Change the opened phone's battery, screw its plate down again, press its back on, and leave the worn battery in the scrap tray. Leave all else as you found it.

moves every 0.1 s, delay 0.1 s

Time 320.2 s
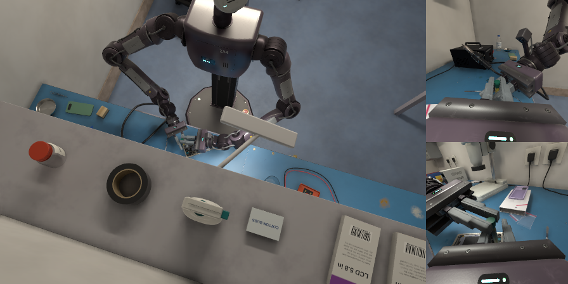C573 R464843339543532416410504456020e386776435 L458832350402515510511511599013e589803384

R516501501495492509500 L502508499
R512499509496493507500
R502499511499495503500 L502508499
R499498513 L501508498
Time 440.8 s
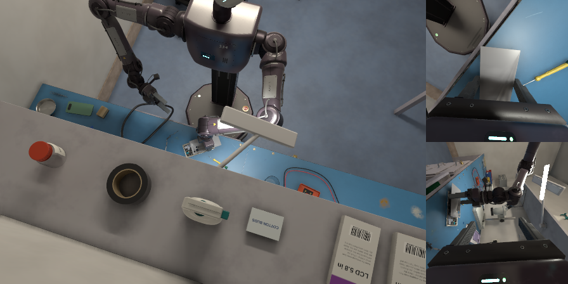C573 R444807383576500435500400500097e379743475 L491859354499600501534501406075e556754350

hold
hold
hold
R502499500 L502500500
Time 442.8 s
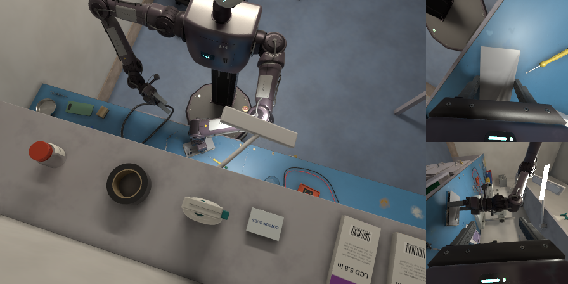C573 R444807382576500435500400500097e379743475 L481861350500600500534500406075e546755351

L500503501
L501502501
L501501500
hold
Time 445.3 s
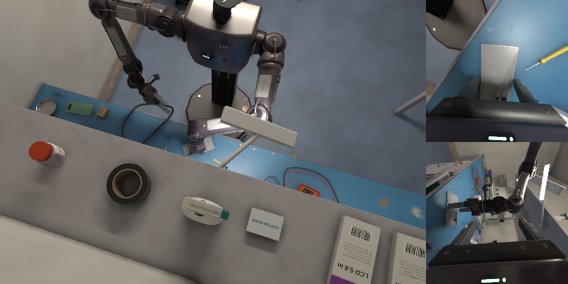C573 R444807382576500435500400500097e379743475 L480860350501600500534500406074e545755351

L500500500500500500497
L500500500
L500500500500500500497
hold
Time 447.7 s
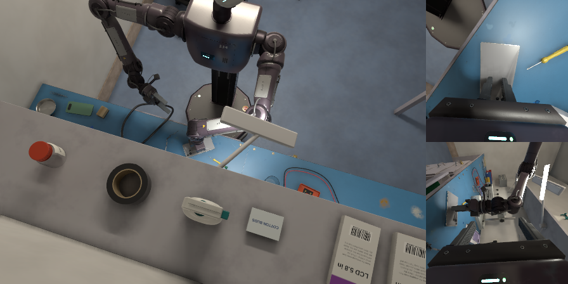C573 R444807382576500435500400500097e379743475 L480862350500600499534499406020e544756351

L501503500
L501504501
L502505501
L502506501
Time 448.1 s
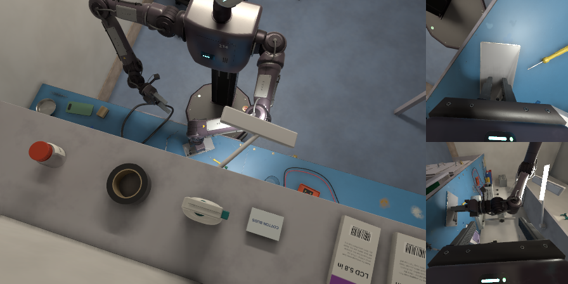C573 R444807382576500435500400500097e379743475 L479862350500600499534499406020e544756352

hold
hold
hold
hold
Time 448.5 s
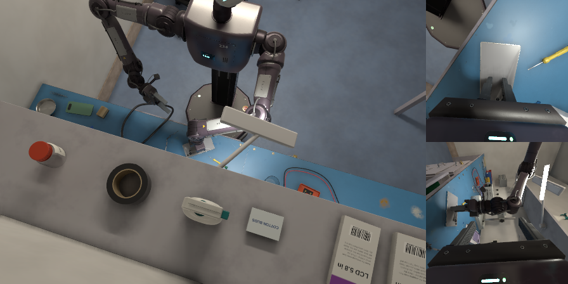C573 R444807382576500435500400500097e379743475 L480862350500600500534499406020e544757352

hold
hold
hold
hold
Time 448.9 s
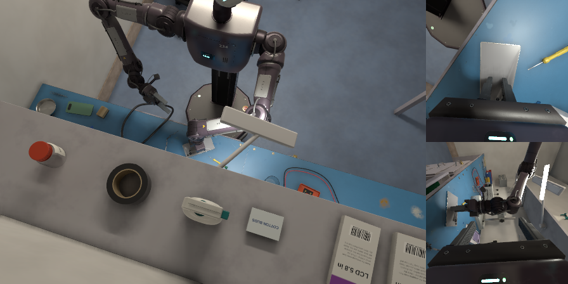C573 R444807382576500435500400500097e379743475 L480862350500600500534500406020e544757352

hold
hold
hold
hold
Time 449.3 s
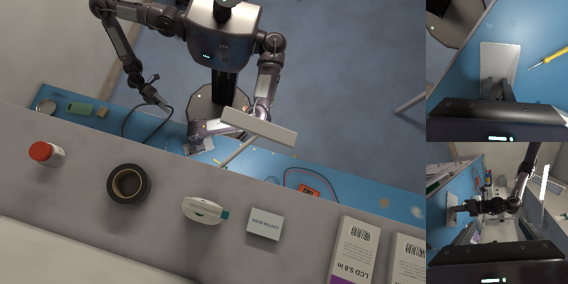C573 R444807382576500435500400500097e379743475 L480862350500600500534500406020e544757352

hold
hold
hold
hold
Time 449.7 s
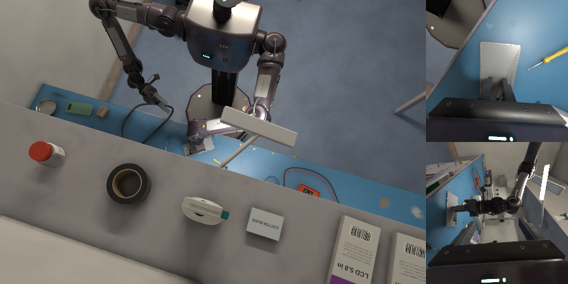C573 R444807382576500435500400500097e379743475 L480862350500600500534500406020e544757352

hold
hold
hold
hold
hold
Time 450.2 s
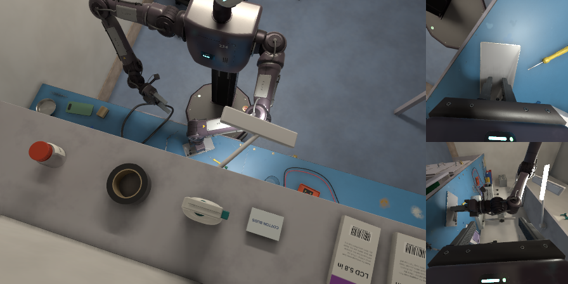C573 R444807382576500435500400500097e379743475 L480862350500600500534500406020e544757352

hold
hold
hold
hold
hold
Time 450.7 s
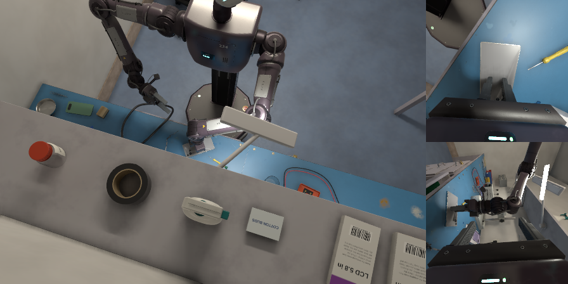C573 R444807382576500435500400500097e379743475 L479862350500600500534500406020e544757352

hold
hold
hold
hold
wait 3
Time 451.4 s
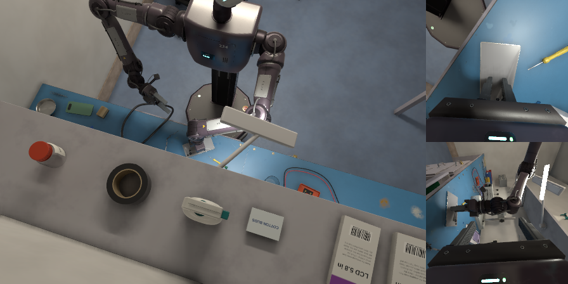C573 R444807382576500435500400500097e379743475 L479862350500600500534500406020e544757352

hold
hold
hold
hold
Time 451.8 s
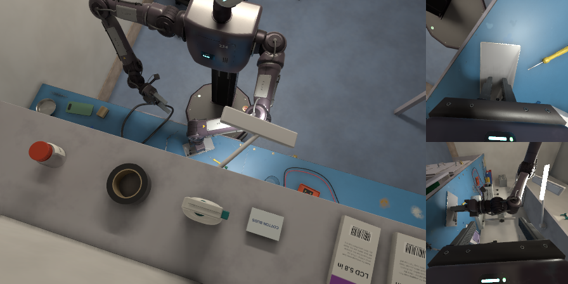C573 R444807382576500435500400500097e379743475 L479862350500600500534500406020e544757352

hold
hold
hold
hold
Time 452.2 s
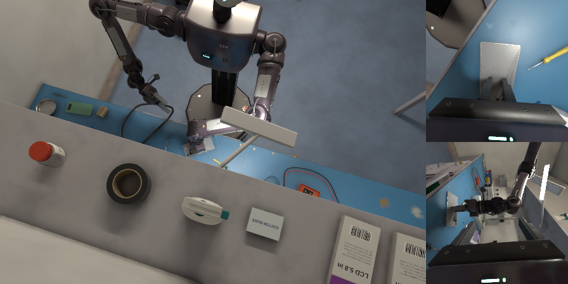C573 R444807382576500435500400500097e379743475 L479862350500600500534500406020e544757352

L502502500
L502499500
L502494500
L504488501500500500540
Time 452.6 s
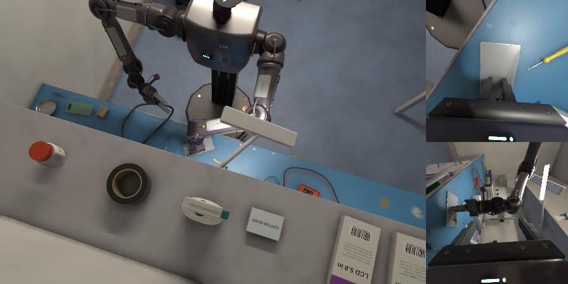C573 R444807382576500435500400500097e379743475 L480861350500600500534500406020e544756351

L511484502500498500540
L520482502500495500540
L531481503500492501540
L540481503500490501540
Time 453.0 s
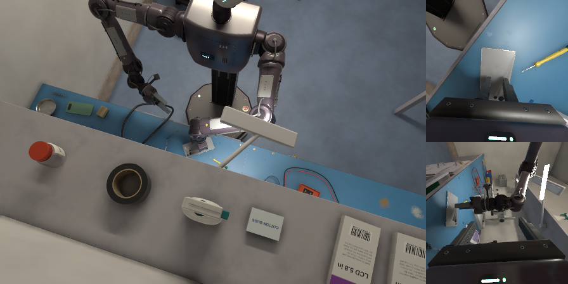C573 R444807382576500435500400500097e379743475 L488854351500600500541500409047e554752349

L545481503500490500540
L545480504500489500530
L545480505500489500500e543487505
L545481504500489499500e544487508
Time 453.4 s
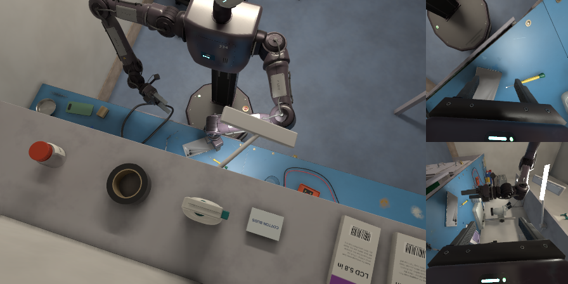C573 R444807382576500435500400500097e379743475 L507845352499600499555500417090e575747350

L543482503501490500500e542488511
L540484504501491500500
L530488503500493500500
L519491502500495500500
